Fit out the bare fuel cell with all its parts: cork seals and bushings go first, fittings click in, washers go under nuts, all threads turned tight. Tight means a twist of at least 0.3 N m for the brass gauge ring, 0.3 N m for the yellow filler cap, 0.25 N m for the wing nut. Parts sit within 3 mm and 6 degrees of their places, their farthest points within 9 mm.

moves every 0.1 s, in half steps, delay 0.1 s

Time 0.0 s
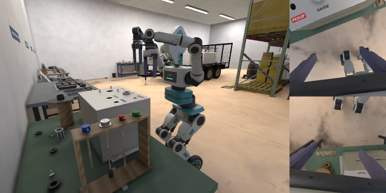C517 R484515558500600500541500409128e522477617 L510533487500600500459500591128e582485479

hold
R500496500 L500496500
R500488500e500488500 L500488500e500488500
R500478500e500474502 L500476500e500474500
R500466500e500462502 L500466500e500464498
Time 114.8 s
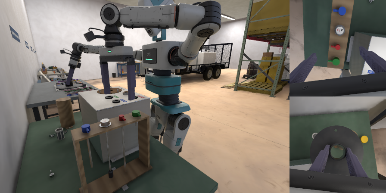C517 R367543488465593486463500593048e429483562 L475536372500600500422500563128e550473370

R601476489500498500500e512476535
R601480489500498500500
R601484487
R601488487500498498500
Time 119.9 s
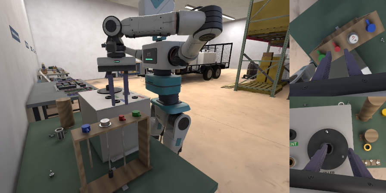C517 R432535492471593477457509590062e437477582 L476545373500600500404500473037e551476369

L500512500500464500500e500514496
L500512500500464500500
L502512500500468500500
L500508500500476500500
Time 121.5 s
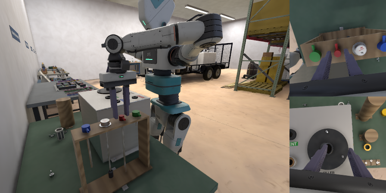C517 R432535492471593477457509590062e437477582 L476559373500600500419500441037e551482367

L500504500
hold
L500500500500500500463
hold
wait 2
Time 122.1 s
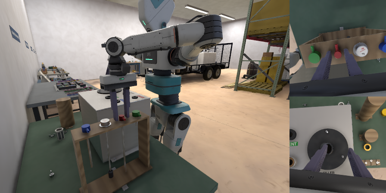C517 R432535492471593477457509590062e437477582 L476559374500600500419500441031e551482367

hold
hold
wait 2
L500484500
L500466500
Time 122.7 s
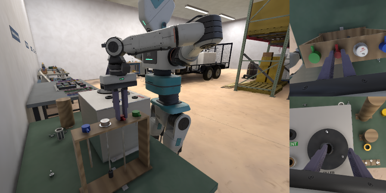C517 R432535492471593477457509590062e437477582 L477559374500600500419500441020e551482367

L500454500e503480506
Re502496502 L500450500
L500446500
L500446500
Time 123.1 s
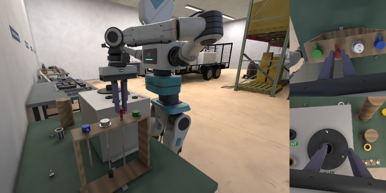C517 R432535492471593477457509590062e437476582 L476549373500600500419500441020e551478368

L500446500
L500446500
L500446500
L500448500
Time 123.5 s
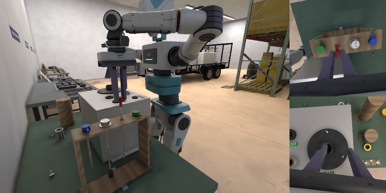C517 R432535492471593477457509590062e437476582 L477537373500600500419500441020e551475369

L500446500
L500446500
L500446500e495474511
L500448500
